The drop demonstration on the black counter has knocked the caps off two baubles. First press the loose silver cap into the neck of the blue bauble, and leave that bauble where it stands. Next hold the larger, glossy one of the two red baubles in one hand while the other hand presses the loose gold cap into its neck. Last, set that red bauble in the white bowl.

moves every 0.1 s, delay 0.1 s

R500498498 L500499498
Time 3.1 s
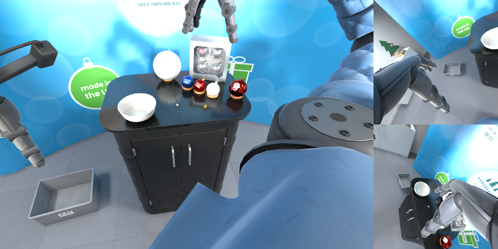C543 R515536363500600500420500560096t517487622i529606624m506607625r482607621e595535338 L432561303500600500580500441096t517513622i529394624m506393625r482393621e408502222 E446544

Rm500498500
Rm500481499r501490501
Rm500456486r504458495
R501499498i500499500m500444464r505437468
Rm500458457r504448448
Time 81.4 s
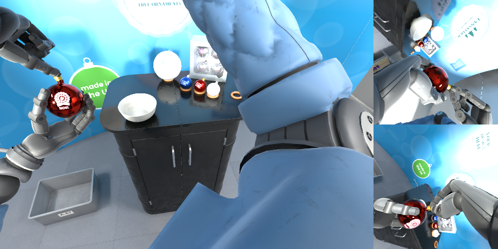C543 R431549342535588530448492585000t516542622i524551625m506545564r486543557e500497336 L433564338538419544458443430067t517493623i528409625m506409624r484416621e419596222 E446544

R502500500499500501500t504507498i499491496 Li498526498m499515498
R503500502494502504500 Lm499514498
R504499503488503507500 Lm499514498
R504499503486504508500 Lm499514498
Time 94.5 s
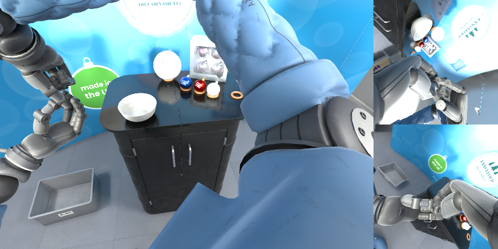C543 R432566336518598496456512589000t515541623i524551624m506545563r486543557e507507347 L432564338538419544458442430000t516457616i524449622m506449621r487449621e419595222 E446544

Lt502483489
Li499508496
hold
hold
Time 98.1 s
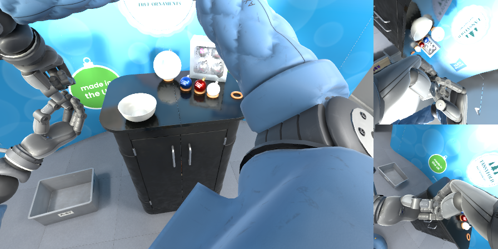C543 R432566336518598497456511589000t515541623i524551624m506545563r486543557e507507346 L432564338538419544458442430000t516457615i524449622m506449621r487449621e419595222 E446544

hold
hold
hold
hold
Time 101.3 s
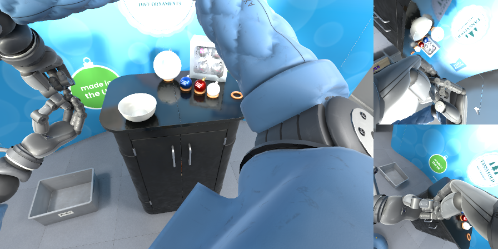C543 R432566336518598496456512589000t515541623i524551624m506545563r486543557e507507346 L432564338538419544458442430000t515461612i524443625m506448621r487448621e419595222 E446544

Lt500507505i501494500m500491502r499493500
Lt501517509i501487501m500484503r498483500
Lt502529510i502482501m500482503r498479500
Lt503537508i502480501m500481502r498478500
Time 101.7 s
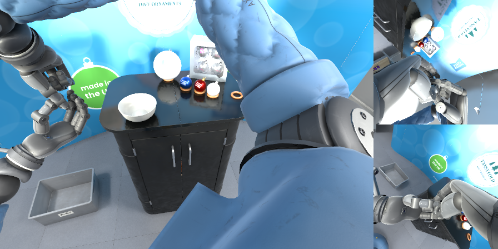C544 R428567333518598496455512588000t515541623i524550624m506545563r486543557e503508345 L428566336538419544459442429016t516466617i525433625m506436623r486436621e416597220 E446544

Lt504536503i502483500m500482501
Rt502501500i500499500r500500499 Lt503520499m500487500r499489500
Rt502500500i500499500m500500502r500499501 Lt499501499
Ri500499500m500499504r500499503 Lt497491500i500499499m500497500
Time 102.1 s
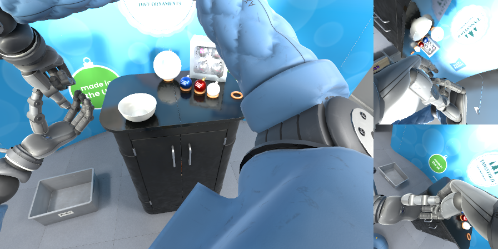C544 R428567334518598496455512589000t515541623i524551624m506545563r486543556e503508345 L428565336538419544459443429073t520504623i527413626m506416625r484416621e416597219 E446544

Rm500499504r500499504 Lt497490501
Rm500499503 Li500501499
Ri500499499m500500502
hold
Rr500499501 Lt500499500
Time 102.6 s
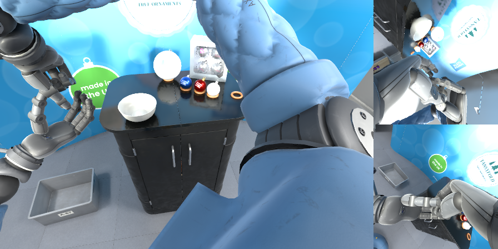C544 R428567334518598496455512589000t515540623i524551624m506544568r487542560e503508345 L428565336538419544459443429064t517494624i527414625m506414625r484414621e416597219 E446544

hold
hold
R500492501t501501499i500499500m500500501 Lt500504500i500495500m500495500r500495500
R500484505t501496500i500505501m500500503r500500502 Lt500510500i501490500m500490500r499489500
R500472510t501489500i501512501m500500505r500500505 Lt500515500i501486500m500485500r499485500
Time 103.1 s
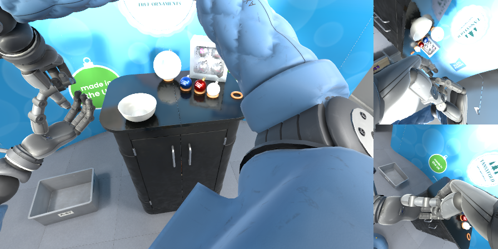C544 R428566334518598496455512589000t515540623i524551624m506544568r487541561e503508345 L428565336538419544459443429064t517494624i527413625m506413625r484413622e416597219 E446544

R500462514t501487501i501515501m500500505r500499505 L501498498t500516498i501485499m500484500r499487499
R500460515m500500504 Lr499490499
R500464513e503489494 Lr499493499
R500479507i500501499r500500501 Li500499500r500496500
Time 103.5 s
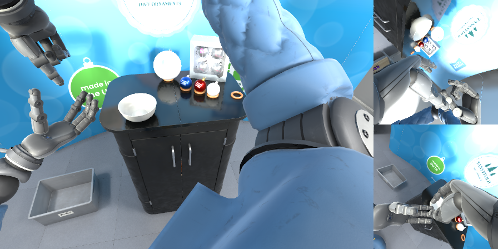C544 R428552340518598496455512589009t516529623i525565625m506544574r487540566e506504344 L428565336538419544459443429096t517511622i529395624m506395625r482397621e416597219 E446544

R500492501 Lm500499500
Ri500499500
hold
hold
hold
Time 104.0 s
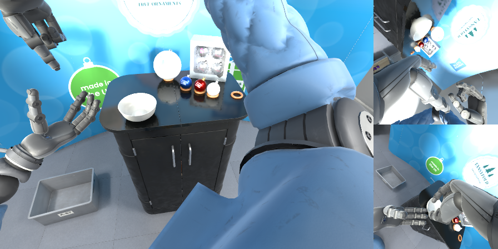C544 R428546343518598496455512589011t516527623i525565625m506544575r487540567e506502343 L428565336538419544459443429096t517513622i529395624m506393625r482393621e416597219 E446544

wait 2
E503501
E520507
E548517
E581529
E611540
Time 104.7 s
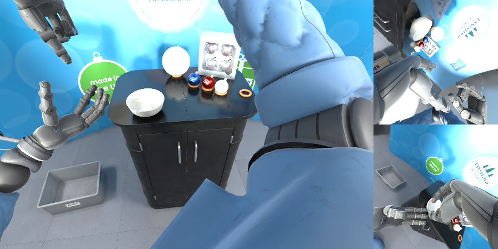C544 R437545348518598495460512591011t516527623i525565625m506544575r487540567e516500344 L437563341540419542455443432096t517513622i529395624m506393625r482393621e419595226 E451545

E632548
E644552
E644552
E632548
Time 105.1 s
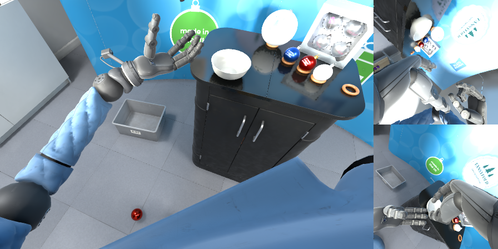C555 R503537367514598487507512599011t516527623i525565625m506544575r487540567e571492327 L500555361555419519429443460096t517513622i529395624m506393625r482393621e430587267 E481557

E610540
E579529
hold
hold
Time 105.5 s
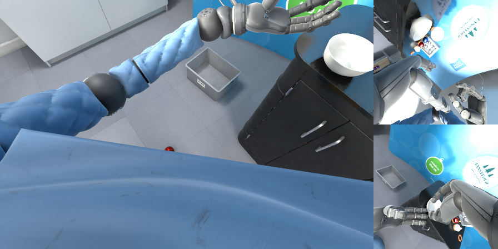C567 R572537347505598482559512580011t516527623i525565625m506544575r487540567e608492277 L566555344557419486418443504096t517513622i529395624m506393625r482393621e457587302 E511567

hold
hold
hold
hold
hold
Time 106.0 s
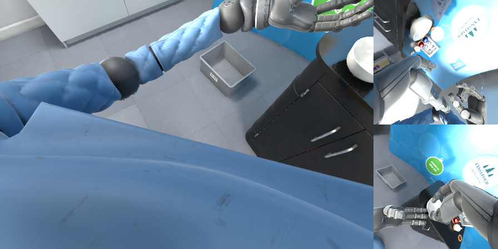C570 R581536342503598482566512574011t516527623i525565625m506544575r487540567e610491268 L575554339555419481419443512096t517513622i529395624m506393625r482393621e462586307 E515569

hold
hold
hold
hold
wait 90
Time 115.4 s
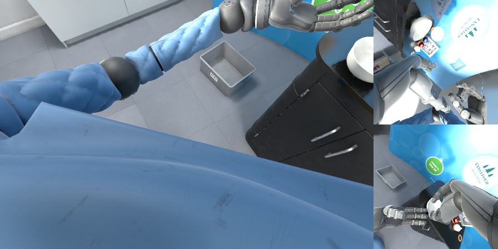C570 R581536342503598482566512574011t516527623i525565625m506544575r487540567e610491268 L575554339555419481419443512096t517513622i529395624m506393625r482393621e462586307 E515569

hold
L492501501504501502500
L486504503509503504500
L480506506513505505500
L477507507515505507500
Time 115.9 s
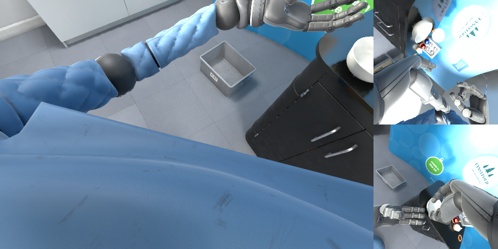C570 R581536342503598482566512574011t516527623i525565625m506544575r487540567e610491268 L572556339557422475421439510096t517513622i529395624m506393625r482393621e460585309 E515569

L476507506516506507500
L476507506516506507500
L476507506516506507500
L476506506516506507500
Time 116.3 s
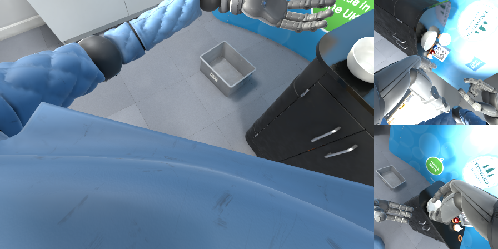C570 R581536342503598482566512574011t516527623i525565625m506544575r487540567e611491268 L562560342562437453429430501096t517513622i529395624m506393625r482393621e452579316 E515569

L477507506516506507500
L477507506516506507500
L477507505516506508500e489480511
L477506505516505508500
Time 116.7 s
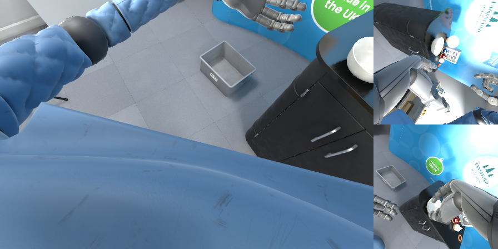C570 R581536342503598482566512574011t516527623i525565625m506544575r487540567e611491268 L552565344563458434437423489096t517513622i529395624m506393625r482393621e447572320 E515569

L477506505516506507500
L478507505517506507500
L479506505517506507500
L479506504516506507500
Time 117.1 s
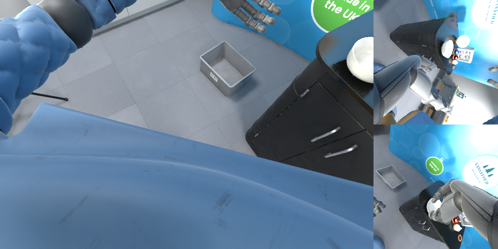C570 R581536342503598482566512574011t516527623i525565625m506544575r487540567e611491268 L542569347560483422445421474096t517513622i529395624m506393625r482393621e441565324 E515569

L479506503516506507500
L478507504516506508500
L479506504516506508500
L480506503516506507500
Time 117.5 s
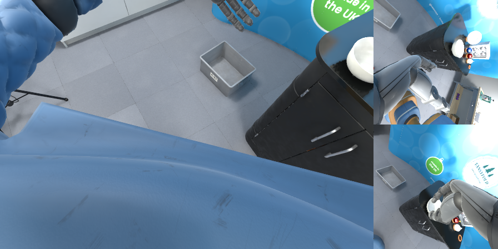C570 R581536341503598482566512574011t516527623i525565625m506544575r487540567e611491268 L533574349553510416451423460096t517513622i529395624m506393625r482393621e436559326 E515569

L480507503516506507500
L480507503516506507500
L480507503516506507500e489487502
L481506503516506508500
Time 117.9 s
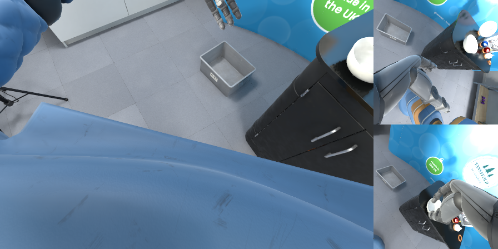C570 R581536341503598482566512574011t516527623i525565625m506544575r487540567e611491268 L523578351543536417455429446096t517513622i529395624m506393625r482393621e431555327 E515569

L481506503516505508500
L481507502516505507500
L481508502516506507500
L481507502516506507500
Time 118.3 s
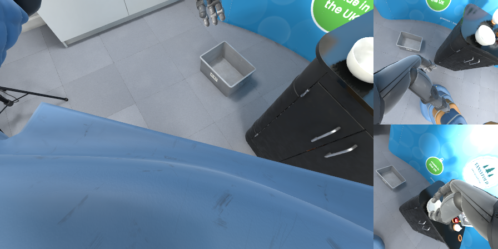C570 R581536342503598482566512574011t516527623i525565625m506544575r487540567e611491268 L514583353530560426458439433096t517513622i529395624m506393625r482393621e425550327 E515569

L481507501516506508500
L481507501516506508500
L481508502516506507500
L481508502516506507500
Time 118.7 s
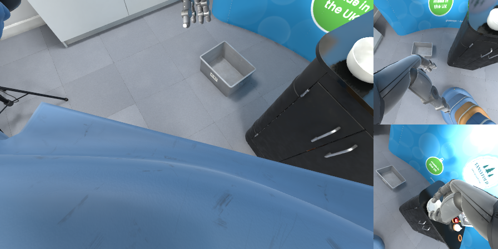C570 R581536342503598482566512574011t516527623i525565625m506544575r487540567e611491268 L505588354515580442458452423096t517513622i529395624m506393625r482393621e418547326 E515569

L481508501515506508500
L481508501515505507500
L481509501516505507500
L482508501516506507500
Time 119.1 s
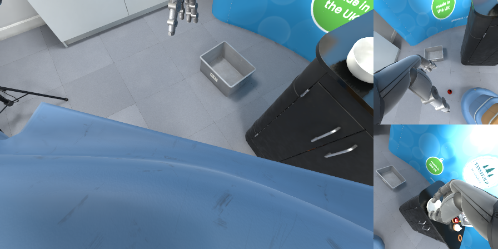C570 R581536342503598482566512574011t516527623i525565625m506544575r487540567e611491268 L497592356501592462456466417096t517513622i529395624m506393625r482393621e412546324 E515569

L486506500512505506500
L490505500508503505500e494497498
L495502500505502503500
L498499499
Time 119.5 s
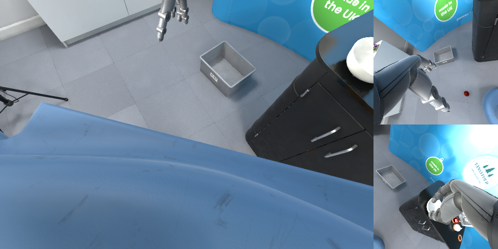C570 R581536342503598482566512574011t516527623i525565625m506544575r487540567e611491268 L490596358490598480452478415096t517513622i529395624m506393625r482393621e407545322 E515569

hold
R500499498
hold
hold
L501499499
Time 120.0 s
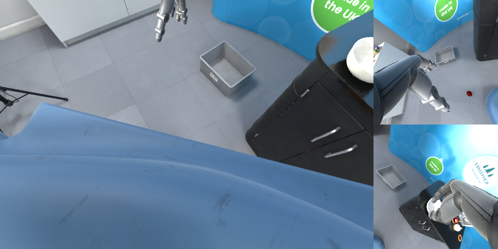C570 R581536342503598482566512574011t516527623i525565625m506544575r487540567e611491268 L489596358489598482452479415096t517513622i529395624m506393625r482393621e407545322 E515569

L502499499
hold
hold
hold
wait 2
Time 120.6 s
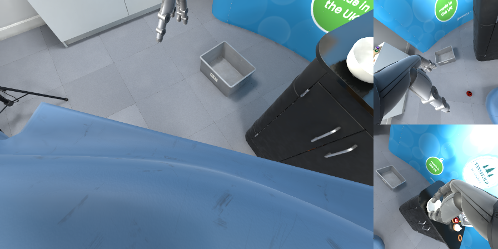C570 R581536342503598482566512574011t516527623i525565625m506544575r487540567e611491268 L490596358489598482452479415096t517513622i529395624m506393625r482393621e407545322 E515569

hold
hold
hold
hold
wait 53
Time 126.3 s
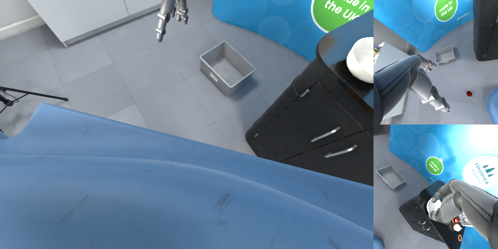C570 R581536342503598482566512574011t516527623i525565625m506544575r487540567e611491268 L490596358489598482452479415096t517513622i529395624m506393625r482393621e407545322 E515569

hold
hold
hold
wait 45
L498512498
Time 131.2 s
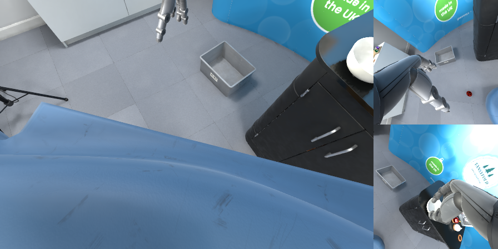C570 R581536342503598482566512574011t516527623i525565625m506544575r487540567e611491268 L490596358489598482452479415096t517513622i529395624m506393625r482393621e407545322 E515569

L497526497
L496538495
L495545495
L494548495
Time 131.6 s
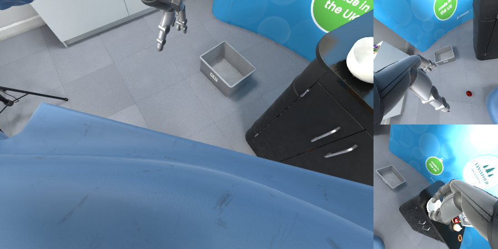C570 R581536342503598482566512574011t516527623i525565625m506544575r487540567e611491268 L489607357489598482452479415096t517513622i529395624m506393625r482393621e407550321 E515569

L495548494e500519494
L495548494e502519495
L495548494e503521494
L495548494e505522493
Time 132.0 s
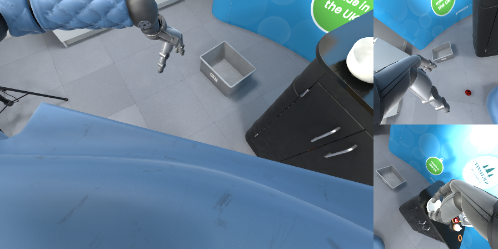C570 R582536342503598482566512574011t516527623i525565625m506544575r487540567e611491268 L486629355489598482452479415096t517513622i529395624m506393625r482393621e407559318 E515569

L495547495e507522493
L495548495e508522493
L495546495e510522493
L496537495e509518494
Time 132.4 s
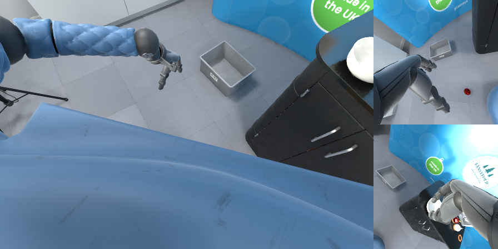C570 R581536342503598482566512574011t516527623i525565625m506544575r487540567e611491268 L484651353489598482452479415096t517513622i529395624m506393625r482393621e409569315 E515569

L497526496
L499512498
hold
hold
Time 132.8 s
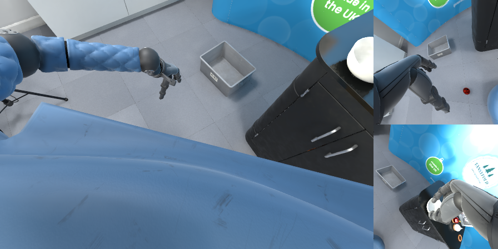C570 R581536341503598482566512574011t516527623i525565625m506544575r487540567e611491268 L483664352489598482452479415096t517513622i529395624m506393625r482393621e412575313 E515569

L500499499
hold
hold
L500498499
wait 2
R499500499500499500500
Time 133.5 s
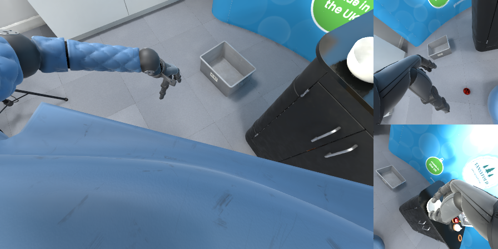C570 R581536342503598482566512574011t516527623i525565625m506544575r487540567e611491268 L483664352489598482452479415096t517513622i529395624m506393625r482393621e412575313 E515569

R498503500499498500500
R497507502499497501500
R496512503499495501500
R494516503498493501500e502514509
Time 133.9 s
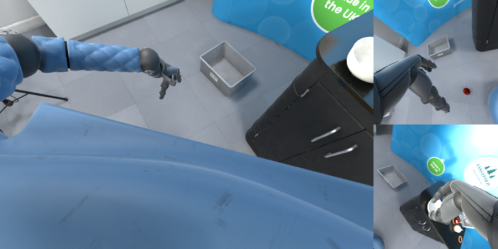C570 R581538342503598481564513576011t516527623i525565625m506544575r487540567e611492269 L483664352489598482452479415096t517513622i529395624m506393625r482393621e412575313 E515569

R492518504497491501500e502518511
R492522505497490502500e502519512
R490526505497489502500e502520511
R488529505497487503500e502524512
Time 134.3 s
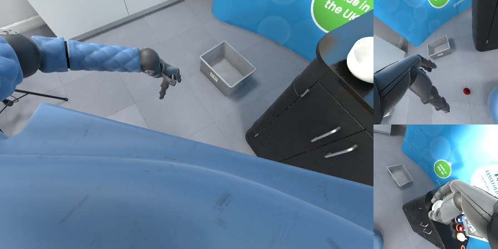C570 R578546345504597477553518583011t516527623i525565625m506544575r487540567e612499273 L483664352489598482452479415096t517513622i529395624m506393625r482393621e412574313 E515569

R487532504496486503500e502528512
R486534504497485504500e502531512
R485537503497485504500e502534511
R484539501497484504500e502535509
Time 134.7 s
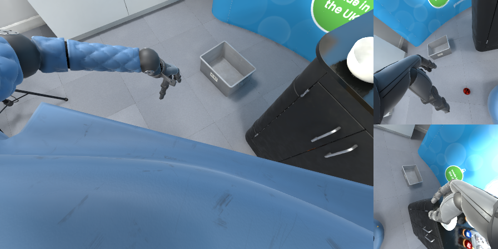C570 R572561347505596472533524591011t516527623i525565625m506544575r487540567e613511278 L483664352489598482452479415096t517513622i529395624m506393625r482393621e412575313 E515569

R483541500498483505500e502537508
R483541499498483506500e501541506
R483543497499483506500e501542503
R483543496500484506500e500543500
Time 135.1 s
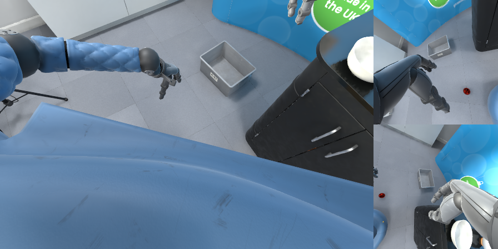C570 R564579348506595469507530595011t516527623i525565625m506544575r487540567e614527281 L483663352489598482452479415096t517513622i529395624m506393625r482393621e411575313 E515569

R483544494500484506500e499544498
R483544492501484507500e498544496
R483543490502484507500e498544492
R484542488503485506500e497544489
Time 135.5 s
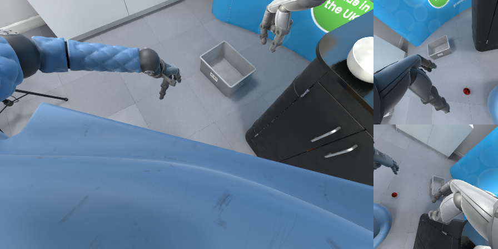C570 R557600346504595471480530593011t516527623i525565625m506544575r487540567e614546280 L483664352489598482452479415096t517513622i529395624m506393625r482393621e412575313 E515569

R485542487503487506500e496544486
R487541486503488506500e495542483
R488540484504488506500e495540480
R489539483505489505500e495538478
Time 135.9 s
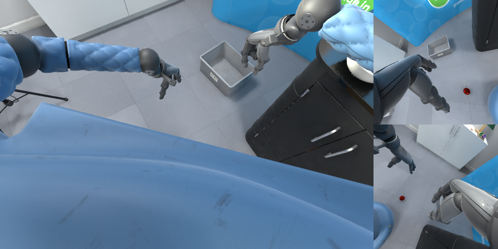C570 R550619341501597475458523588011t516527623i525565625m506544575r487540567e613565274 L483664352489598482452479415096t517513622i529395624m506393625r482393621e412575313 E515569

R491537482505490504500e494536476
R493535481505492503500e494533475
R495534480505493503500e494530473
R496532479505493502500e493528472
